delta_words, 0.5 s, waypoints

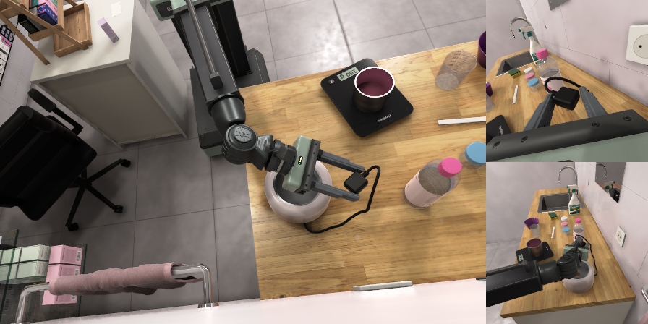R 114 644 211, 90 35 -27, -29 2 -96, 52. Camera 1696, -18 90 39, 98 19 0

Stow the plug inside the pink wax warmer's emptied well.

R left 79 down 8 away 31 tipaway 1 ccw 31 tipleft 2 close 32
